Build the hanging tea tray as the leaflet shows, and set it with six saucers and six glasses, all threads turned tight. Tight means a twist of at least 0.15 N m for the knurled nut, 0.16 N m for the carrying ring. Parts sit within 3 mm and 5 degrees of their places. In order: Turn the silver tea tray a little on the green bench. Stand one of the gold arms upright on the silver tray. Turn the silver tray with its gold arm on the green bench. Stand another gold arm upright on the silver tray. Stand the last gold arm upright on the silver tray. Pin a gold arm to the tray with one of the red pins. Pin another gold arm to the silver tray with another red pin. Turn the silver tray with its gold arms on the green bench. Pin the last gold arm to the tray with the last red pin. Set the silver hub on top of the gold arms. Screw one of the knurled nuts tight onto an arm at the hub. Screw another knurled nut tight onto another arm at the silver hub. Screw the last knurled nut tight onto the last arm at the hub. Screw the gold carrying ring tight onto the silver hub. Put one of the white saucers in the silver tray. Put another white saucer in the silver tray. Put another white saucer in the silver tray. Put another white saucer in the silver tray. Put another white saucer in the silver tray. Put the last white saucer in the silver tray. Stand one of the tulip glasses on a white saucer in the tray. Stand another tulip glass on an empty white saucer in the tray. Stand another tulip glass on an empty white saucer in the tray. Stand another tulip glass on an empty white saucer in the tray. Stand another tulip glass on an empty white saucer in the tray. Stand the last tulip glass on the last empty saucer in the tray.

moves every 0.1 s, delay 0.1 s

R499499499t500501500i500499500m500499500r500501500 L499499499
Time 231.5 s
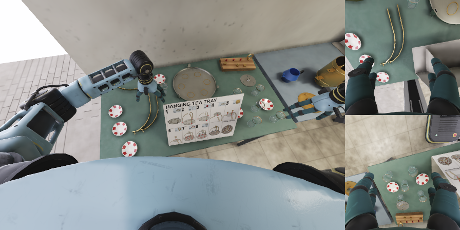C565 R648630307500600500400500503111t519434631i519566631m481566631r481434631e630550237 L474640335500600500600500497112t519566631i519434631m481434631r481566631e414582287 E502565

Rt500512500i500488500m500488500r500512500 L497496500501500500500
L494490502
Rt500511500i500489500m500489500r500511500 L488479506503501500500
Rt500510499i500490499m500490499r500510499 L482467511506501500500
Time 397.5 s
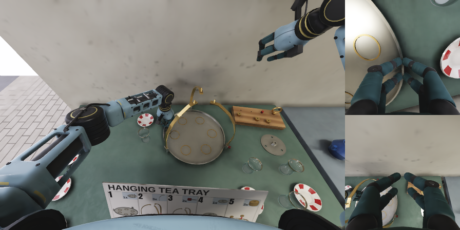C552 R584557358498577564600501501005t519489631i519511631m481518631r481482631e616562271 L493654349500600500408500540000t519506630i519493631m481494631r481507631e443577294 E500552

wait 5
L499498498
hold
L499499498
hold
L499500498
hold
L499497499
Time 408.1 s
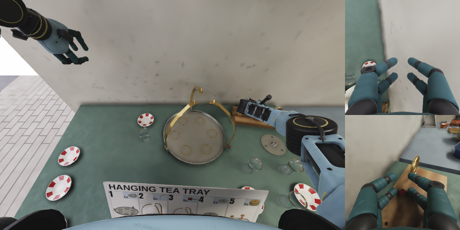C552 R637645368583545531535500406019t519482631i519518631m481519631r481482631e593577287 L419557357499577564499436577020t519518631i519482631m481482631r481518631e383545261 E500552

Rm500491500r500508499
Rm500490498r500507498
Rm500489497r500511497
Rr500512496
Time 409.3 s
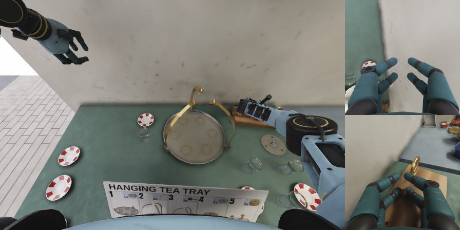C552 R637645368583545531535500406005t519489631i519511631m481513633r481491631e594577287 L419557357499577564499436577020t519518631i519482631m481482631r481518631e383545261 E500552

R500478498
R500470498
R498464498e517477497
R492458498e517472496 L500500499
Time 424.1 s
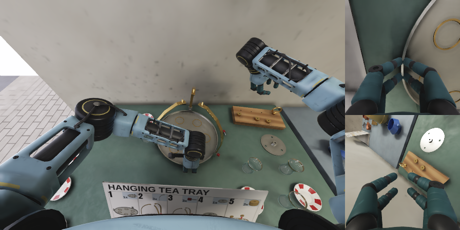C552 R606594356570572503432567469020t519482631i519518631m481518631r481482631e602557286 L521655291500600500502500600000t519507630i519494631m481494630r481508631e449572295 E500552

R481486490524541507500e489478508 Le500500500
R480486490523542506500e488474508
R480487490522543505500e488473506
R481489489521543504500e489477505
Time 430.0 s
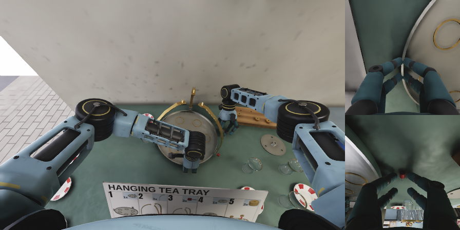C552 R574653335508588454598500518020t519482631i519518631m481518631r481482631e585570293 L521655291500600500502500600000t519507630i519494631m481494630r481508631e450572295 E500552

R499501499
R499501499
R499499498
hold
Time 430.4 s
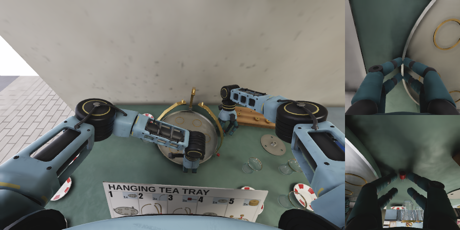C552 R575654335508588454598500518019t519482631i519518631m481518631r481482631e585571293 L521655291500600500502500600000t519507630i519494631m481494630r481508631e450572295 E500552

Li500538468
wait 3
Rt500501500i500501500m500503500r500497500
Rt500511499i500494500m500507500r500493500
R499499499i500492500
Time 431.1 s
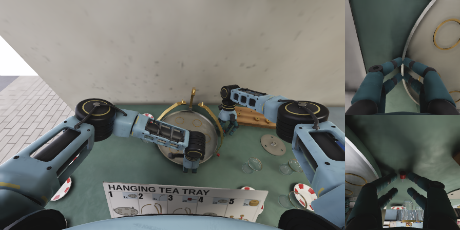C552 R574654335508588454598500518020t519482631i519518631m481519631r481481631e585570293 L521655291500600500502500600000t519507630i519494631m481494630r481508631e450572295 E500552

hold
Rt500504500
Rt500506500
Rt500508499
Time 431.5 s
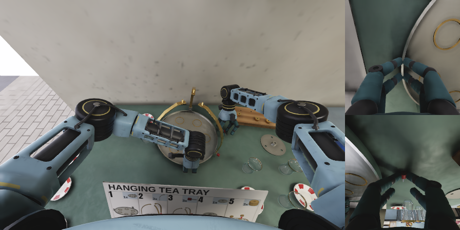C552 R574653335508588454598500518007t519491631i519515632m481525631r481475631e585570293 L521655291500600500502500600000t519507630i519494631m481494630r481508631e450572295 E500552

Rt500510498
Rt500510496
R500500498t501509495i500495499
Rt501508494
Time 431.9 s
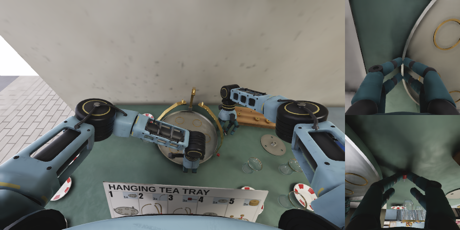C552 R574653335508588454598500518006t518494632i519516633m481525631r481475631e585570293 L521655291500600500502500600000t519507630i519494631m481494630r481508631e450572295 E500552

Rt501506494
Rt500502495
Rt499499498
hold
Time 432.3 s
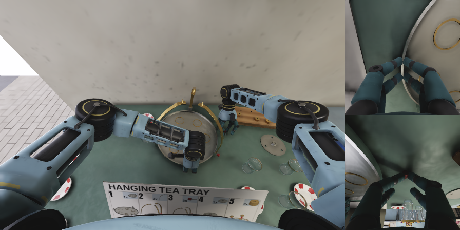C552 R574653335508588454598500518003t519498627i519517633m481525631r481475631e585570293 L521655291500600500502500600000t519507630i519494631m481494630r481508631e450572295 E500552

Rt499495506
R499499498t500498505
R499498498t500500504
Rt501499504
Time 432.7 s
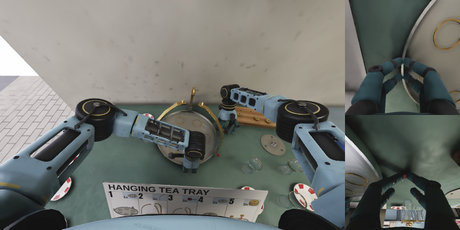C552 R574653335508588454598500518005t518493630i519515633m481525631r481475631e585570293 L521655291500600500502500600000t519507630i519494631m481494630r481508631e450572295 E500552

hold
R500499498t501499501
Rt501502497
Rt500501495
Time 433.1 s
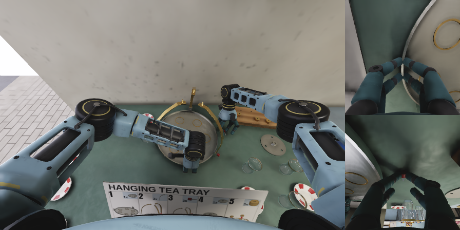C552 R574653335508588454598500518006t519491634i519514632m481525631r481475631e585570293 L521655291500600500502500600000t519507630i519494631m481494630r481508631e450572295 E500552

Rt500499496
hold
Rt499502500
R499497499t500502501i500499500
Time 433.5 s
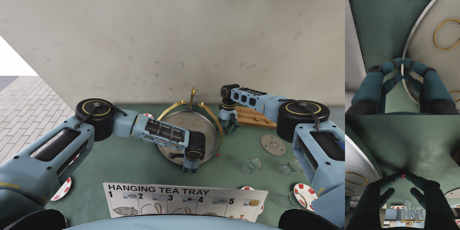C552 R574653335508588454598500518006t519490630i519513632m481525631r481475631e585570293 L521655291500600500502500600000t519507630i519494631m481494630r481508631e450572295 E500552

R499495499t500501501i500501500
R499492499t500497500i500504500m500503500r500497500
R499488498501500500500t500495500i500506500m500505500r500495500
R499486498503500500500t500489500i500509499m500503500r500497500
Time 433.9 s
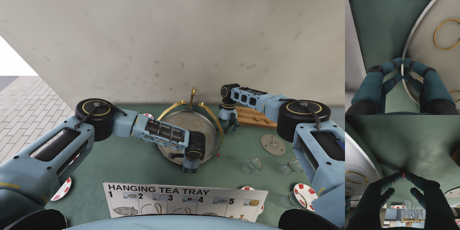C552 R574652335508588454598500518007t519490631i519514632m481525631r481474631e585570293 L521655291500600500502500600000t519507630i519494631m481494630r481508631e450572295 E500552

R500484499506500501500m500498500r500502500 Li500539467
R500486499511500502500i500504499m500494500r500506500
R501488499515500503500t500497500m500493500r500507500
R501491498520500503500
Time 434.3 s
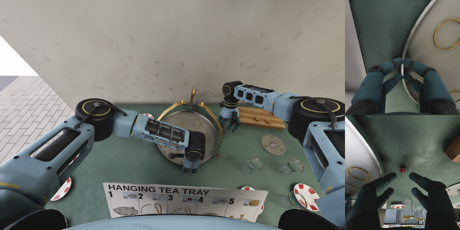C552 R574648335508590458598500518024t519481631i519521632m481527631r481473631e592565291 L521655291500600500502500600000t519507630i519494631m481494630r481508631e450572295 E500552

R501493499523500504500
R500495499523500505500i500499500
R500496499522500505500
R500497499518500504500e524492478
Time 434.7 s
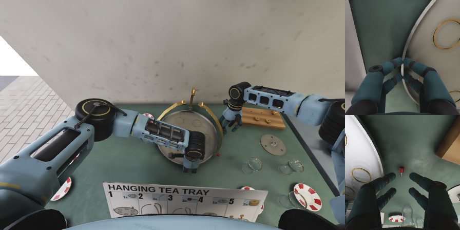C552 R575646336504598482598499518026t519479631i519522631m481521631r481478631e605561283 L521655291500600500502500600000t519507630i519494631m481494630r481508631e449572295 E500552

R500497499513500503500
R499497499508500502500
hold
hold
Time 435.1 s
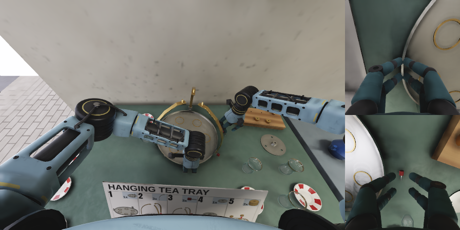C552 R575645336500600499598500518025t519479631i519521631m481521631r481479631e611558277 L521655291500600500502500600000t519507630i519494631m481494630r481508631e449572295 E500552

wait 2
Rt500499500i500501500m500501500
Rt500491503i500509503m500509503r500491503
Rt500476504i500525504m500524504r500476504
Rt500467502i500537502m500536502r500463502
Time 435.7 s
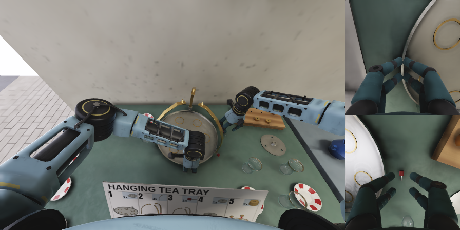C552 R575645336500600500598500518034t519474633i519525633m481525632r481475632e612558277 L521655291500600500502500600000t519507630i519494631m481494630r481508631e449572295 E500552

Rt500467498i500537498m500537498r500463498
Rt500476496i500526496r500474496
hold
Rm500506498
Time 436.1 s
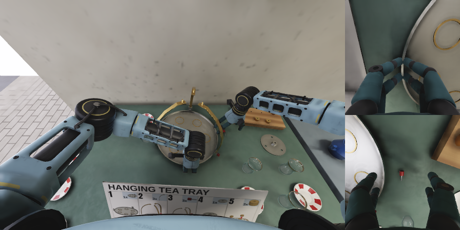C552 R575645336500600500598500518104t519440633i519560633m481560633r481440633e612558277 L521655291500600500502500600000t519507630i519494631m481494630r481508631e449572295 E500552

hold
Rt500508500i500493500m500493500r500508500
Rt500512500i500489500m500489500r500512500
Rt500511500m500489500
Rt500511499i500491499m500490499r500510499
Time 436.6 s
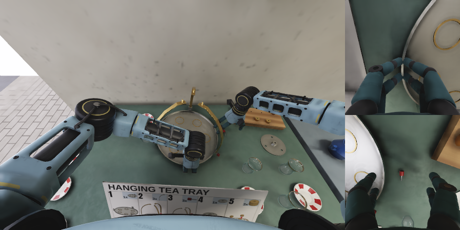C552 R575645336500600500598500518102t519441632i519560632m481560632r481441632e612558277 L521655291500600500502500600000t519507630i519494631m481494630r481508631e449572295 E500552

Rt500511499i500491499m500490499r500511499
Rt500511495i500490499m500489498r500511497
Rt500513487i500489494m500488491r500512490
Rt500516483i500488488m500486486r500516484 Lt500478487i500539466m499531477r499464472
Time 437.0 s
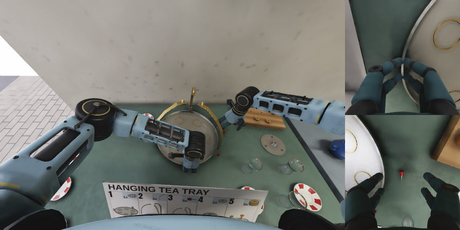C552 R575645336500600500598500518077t519455630i519549631m481548631r481453631e612558277 L521655291500600500502500600000t519507630i519494631m481494630r481508631e449572295 E500552

Rt500514485i500483482m500484483r500515483
Rt500510490i500486485m500487486r500512487
Rt500509494i500489488m500490490r500509491
Rt500508497i500491493m500492494r500508495
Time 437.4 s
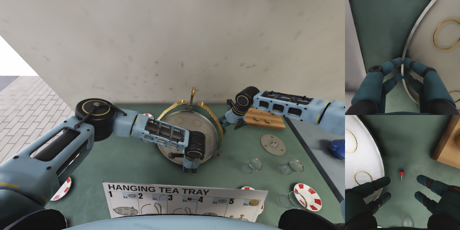C552 R575645336500600500598500518046t519471613i519534619m481532617r481469616e612558277 L521655291500600500502500600000t519507630i519494631m481494630r481508631e449572295 E500552

Rt500502499i500492496m500492497r500508498
Rt500503500i500498498m500498499r500503499
Ri500497499m500496499r500503499
Rt500502499i500497499m500498499r500502499
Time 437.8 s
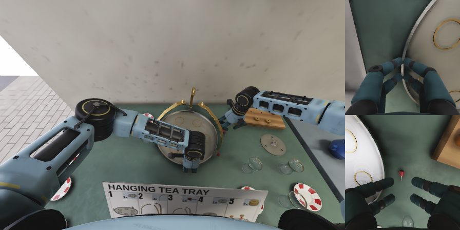C552 R575645336500600500598500518027t519479610i519523610m481522610r481479610e612558277 L521655291500600500502500600000t519507630i519494631m481494630r481508631e449572295 E500552

Ri500498500
Ri500498500r500501500
hold
Ri500499500
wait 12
R499499499500490500500
R499499500500478500500
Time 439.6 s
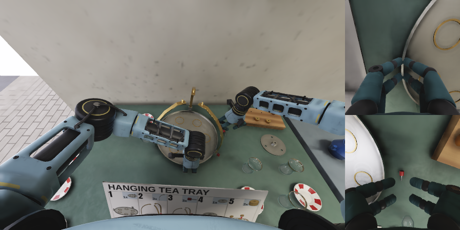C552 R575645336500600500598500519023t519480609i519520609m481520609r481480609e612558277 L521655291500600500502500600000t519507630i519494631m481494630r481508631e449572295 E500552

R498499502500461500500
R498500503501448500500e497500503
R498500503501438500500
R499500504501433500500
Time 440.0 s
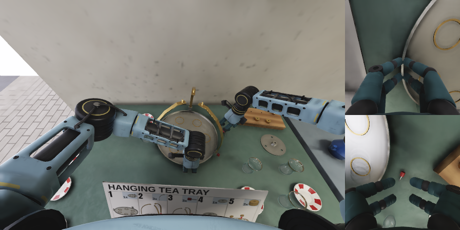C552 R575645337499600500581501558023t519480609i519520609m481520609r481480609e612558277 L521655291500600500502500600000t519507630i519494631m481494630r481508631e449572295 E500552

R499501504500430500500e495500505
R498502504500429500500e494500506
R498503504500429500500e493501507
R498503504501429500500e494502506
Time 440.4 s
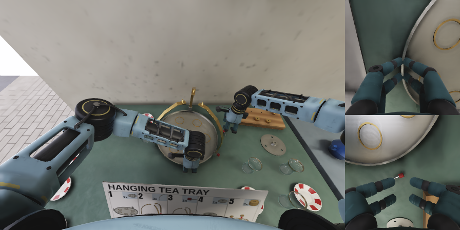C552 R575645339499600500526501596023t519480609i519520609m481520609r481480609e610558279 L521655291500600500502500600000t519507630i519494631m481494630r481508631e449572295 E500552

R498505504501429500500e493503507
R498507504501429500500
R498508504500430499500
R498509503500432499500
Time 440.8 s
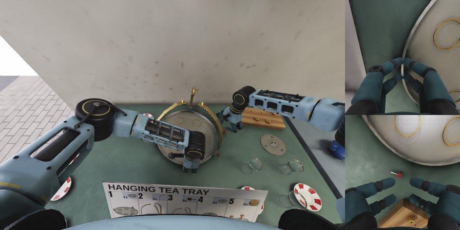C552 R574648341499600500441500581023t519480609i519520609m481520609r481480609e609559280 L521655291500600500502500600000t519507630i519494631m481494630r481508631e449572295 E500552

R498511503500435499500
R498512503501438500500e493506505
R498512502501446500500e493505505
R499510502501455500500e494504504
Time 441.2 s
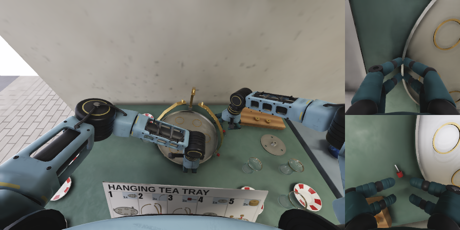C552 R574652342500600499402500521023t519480609i519520609m481520609r481480609e607562282 L521655291500600500502500600000t519507630i519494631m481494630r481508631e449572295 E500552

R499507501500470500500
hold
hold
hold
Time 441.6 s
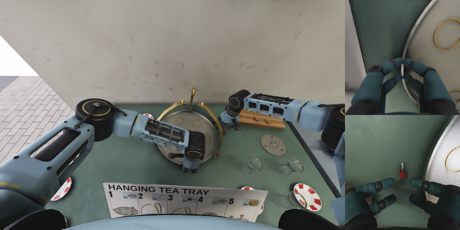C552 R574654343500600499401500488023t519480609i519520609m481520609r481480609e605563283 L521655291500600500502500600000t519507630i519494631m481494630r481508631e449572295 E500552

hold
hold
Lt500478488i499539465m499531478r499464472
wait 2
R499501499
R499503499
R499506499
R499509499501500500500
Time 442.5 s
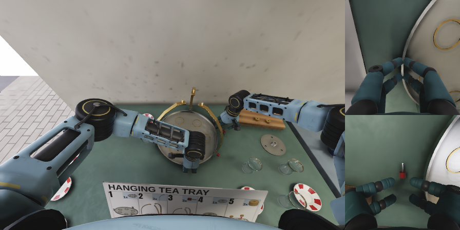C552 R574655343500600499401500488023t519480609i519520609m481520609r481480609e605563283 L521655291500600500502500600000t519507630i519494631m481494630r481508631e449572295 E500552

R499510499
R499511499
R499509499
R499507499
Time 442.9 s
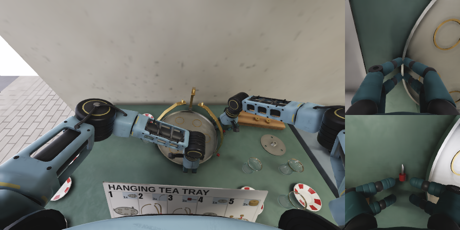C552 R574658343500600500401500488023t519480609i519520609m481520609r481480609e604565283 L521655291500600500502500600000t519507630i519494631m481494630r481508631e449572295 E500552

hold
hold
hold
hold
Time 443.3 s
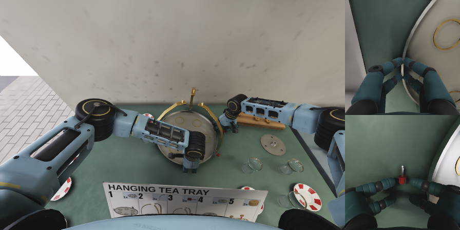C552 R574660343500600500401500488023t519480609i519520609m481520609r481480609e603566283 L521655291500600500502500600000t519507630i519494631m481494630r481508631e449572295 E500552

R499500499
hold
hold
R499500499
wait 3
